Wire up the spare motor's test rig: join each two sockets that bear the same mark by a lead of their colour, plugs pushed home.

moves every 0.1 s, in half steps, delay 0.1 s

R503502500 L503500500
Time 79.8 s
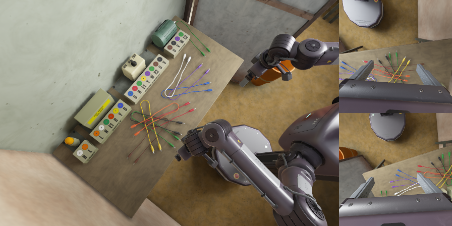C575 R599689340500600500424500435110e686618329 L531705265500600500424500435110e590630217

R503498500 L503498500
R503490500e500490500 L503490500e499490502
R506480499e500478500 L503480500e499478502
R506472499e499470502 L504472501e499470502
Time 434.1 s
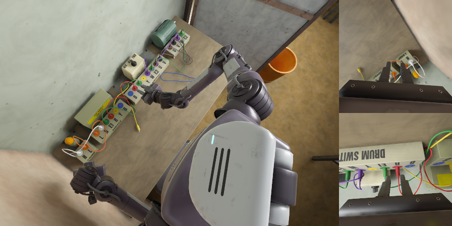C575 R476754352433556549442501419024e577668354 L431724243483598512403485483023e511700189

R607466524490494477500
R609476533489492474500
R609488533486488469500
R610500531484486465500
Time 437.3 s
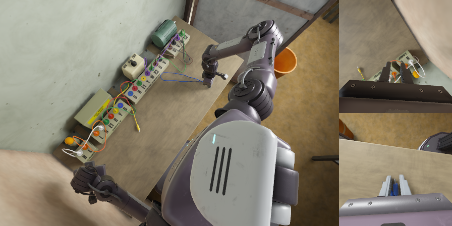C575 R578778368524597490461500408020e595646358 L431724243483598512403485483023e511700189

R500500497500500500480
hold
hold
hold
hold
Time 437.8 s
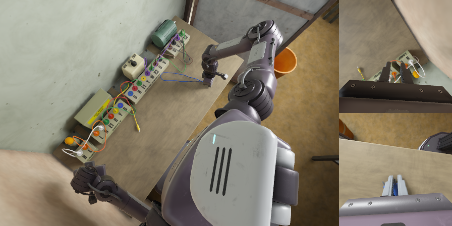C575 R578778368524597490461500408002e595646358 L431724243483598512403485483023e511700189

hold
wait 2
R495490494
R488480489
R479484479
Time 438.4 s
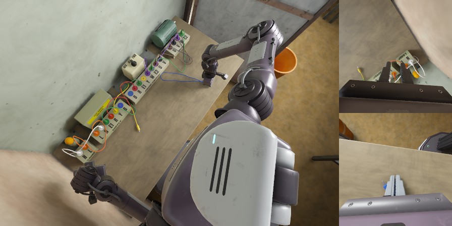C575 R577776367524597490461500408002e595645358 L431724243483598512403485483023e511700189

R470498470
R474512475
R483520482500500500520
R493514492
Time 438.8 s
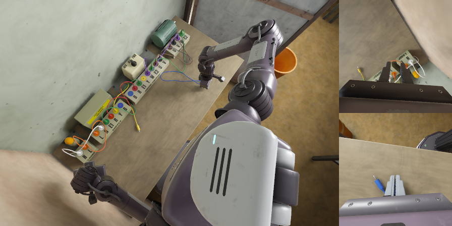C575 R572776362524597490461500408002e593647358 L431724243483598512403485483023e511700189

hold
hold
hold
hold
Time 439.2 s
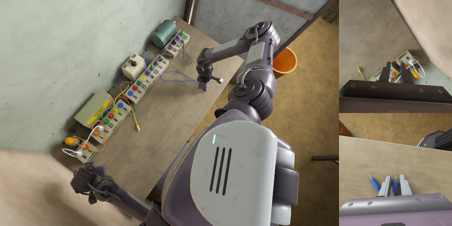C575 R571777362524597490461500408022e593648358 L431724243483598512403485483023e511700189

R500500497
R497488500
R492472504498500496506
R477460507494500488500
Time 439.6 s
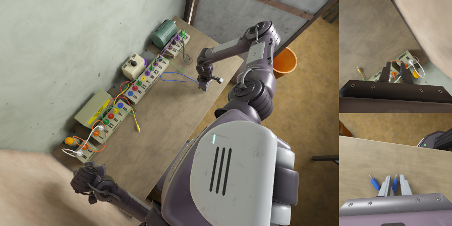C575 R571775362524596490461500408022e593646358 L431724243483598512403485483023e511700189

R459454514492500481508
R447458523490500477500
R445466523491500476500
R455474516493500480500e420522512
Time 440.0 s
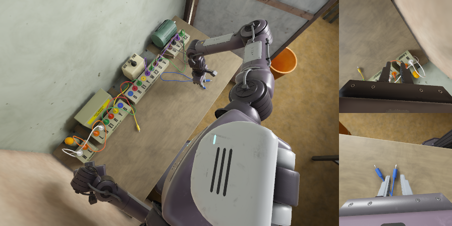C575 R561766366537591484461500408030e581651361 L431724243483598512403485483023e511700189

R470484510494500485500e433508509
R486494505496500492500
hold
hold
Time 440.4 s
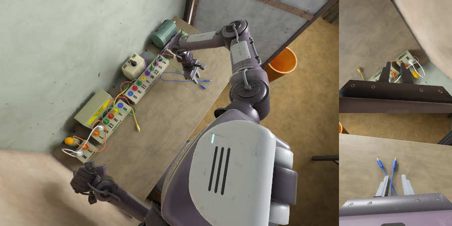C575 R555763369546587480460500408030e572652362 L431724243483598512403485483023e511700189

R501502498
hold
R503500502496496505500
R509500504494492511500
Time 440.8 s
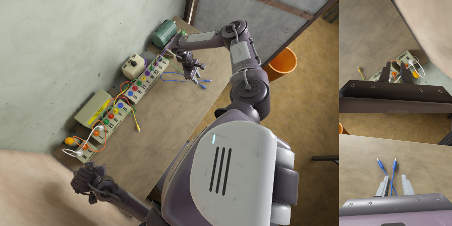C575 R556763369546587480461499408030e572652362 L431724243483598512403485483023e511700189

R513500510488488519500
R512500511483490525500
R490500503485510523500
R470500493487530517500
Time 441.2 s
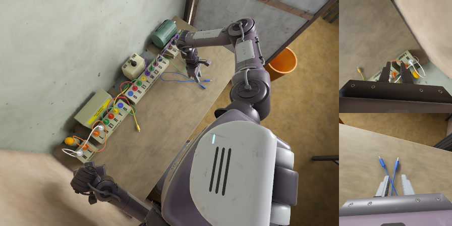C575 R558762371534590474467485407030e579649362 L431724243483598512403485483023e511700189

R476500489498534499500
R498502489510528477500
R520502493516516469500e472506504
R534502498516506469500e475496503
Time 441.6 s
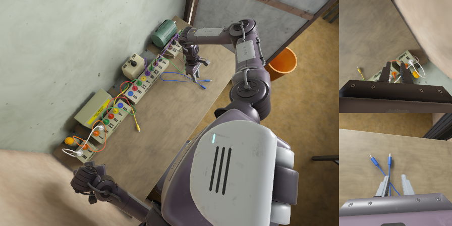C575 R554763369532589468447489416030e575651362 L431724243483598512403485483023e511700189

R526500502509506482500e482496504
R514500501503510492500e497496500
R507502500501508498500e500498500
hold
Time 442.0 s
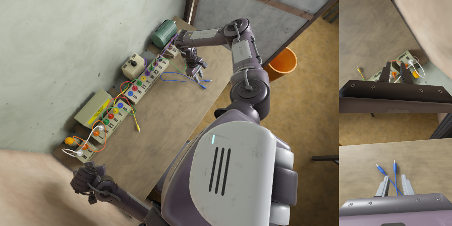C575 R559763370541586471441500419030e573650362 L431724243483598512403485483023e511700189

hold
hold
R500500497
hold
R500500497
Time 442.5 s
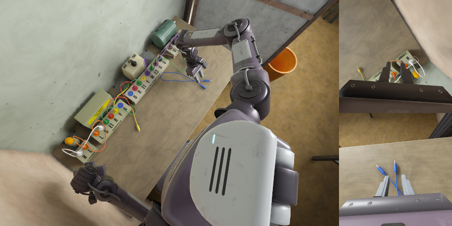C575 R559763370541587470441500419030e573650362 L431724243483598512403485483023e511700189

R501500496
hold
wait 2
R508508493
R515516487
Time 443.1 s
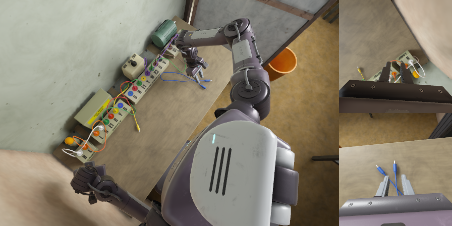C575 R559763369540587471441500419030e574650362 L431724243483598512403485483023e511700189

R525528481
R530540477
R528546476
R522546481
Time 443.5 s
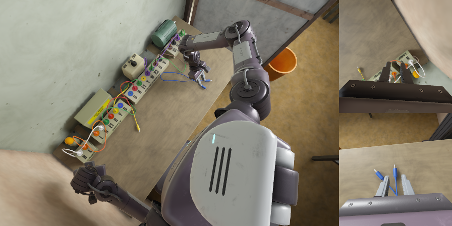C575 R565770365541586470441500419030e575654361 L431724243483598512403485483023e511700189

R513538490
R504526495
R501512496
R501504498
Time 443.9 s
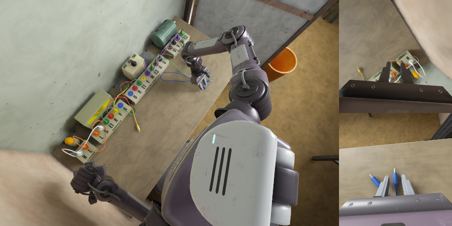C575 R567777364541586470441500419030e574657360 L431724243483598512403485483023e511700189

hold
R501500498500500500470
hold
hold
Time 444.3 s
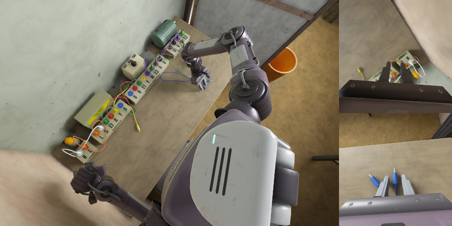C575 R567777364541586470441500419030e574657360 L431724243483598512403485483023e511700189

hold
hold
hold
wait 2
R498484499502500501500
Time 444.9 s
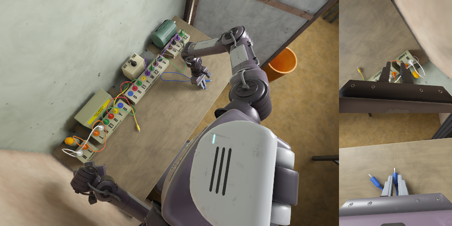C575 R567777364541586470441500419011e574657360 L431724243483598512403485483023e511700189

R494466498502500504500
R479448494506500512500
R462436491510502520500
R434442490512504534500
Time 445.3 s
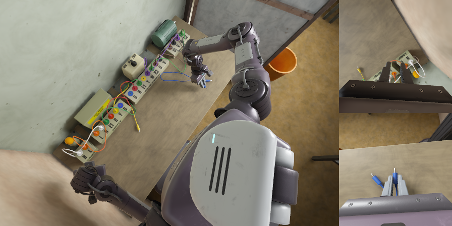C575 R564768363535590474441499419011e584648361 L431724243483598512403485483023e511700189

R414456487513502545500
R403468482517502551500
R400474476520502550500
R400476469524502548500
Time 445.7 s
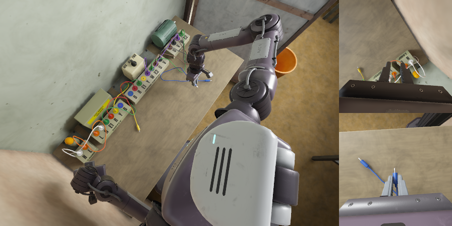C575 R545758360502599484441489420011e597639358 L431724243483598512403485483023e511700189

R401474462528502546500
R403474456531504541500
R401474455532504537500
R400474456533504535500
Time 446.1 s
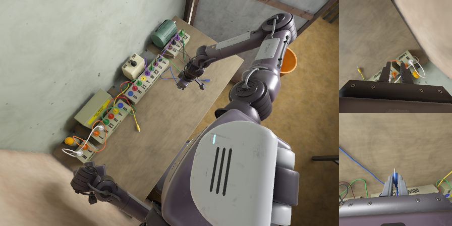C575 R523752352470595506444487418011e601637357 L431724243483598512403485483023e511700189

R399474458535504534500e464538510
R397480464534504531500
R389484473534504528500
R388492482531506526500
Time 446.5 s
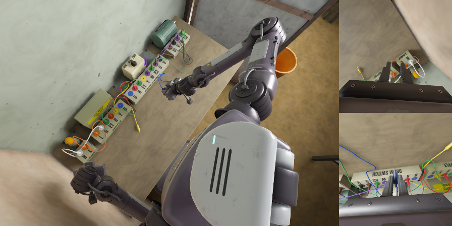C575 R499746344448580530443494418011e589649359 L431724243483598512403485483023e511701189

R382496493529506525500
R380506502526502525500e393574486
R383516509522500524500e393562479
R396528514517500521500
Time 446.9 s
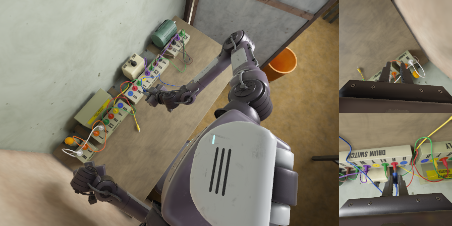C575 R473746343436562546441499419011e568665356 L431724243483598512403485483023e511700189

R419542516513500515500
R450544512
R477538507503498502500
R493524502
